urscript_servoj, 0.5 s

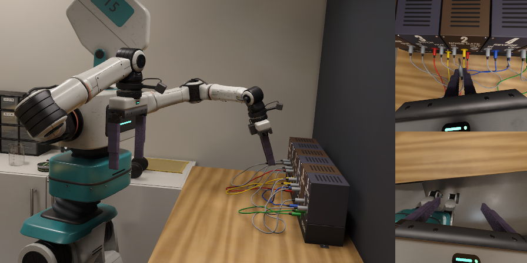R joints 113 57 -71 129 -54 110 -100, 279 -221 244, 0 0 -100, 0 -100 0, 128. L joints 112 64 -107 94 -97 81 -126, 546 427 138, 31 15 -94, 42 -91 -1, 13. Torso joints 387. Base. Camera 849 -1320 552, -32 93 -18, 94 34 6
servoj([1.9729, 1.0001, -1.2410, 2.2498, -0.9503, 1.9197, -1.7414]) # right
rq_move(0) # right
servoj([1.9587, 1.1216, -1.8665, 1.6368, -1.6922, 1.4112, -2.1957]) # left
rq_move(230) # left
set_torso([0.387])
set_base([0.000, 0.000, 0.0000])

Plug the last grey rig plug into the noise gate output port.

servoj([1.9704, 1.0021, -1.2419, 2.2522, -0.9524, 1.9175, -1.7424]) # right
servoj([1.8831, 1.0134, -1.8926, 1.5233, -1.6497, 1.2639, -2.3797]) # left
rq_move(255) # left
set_torso([0.388])
set_base([0.000, 0.000, -0.0004])
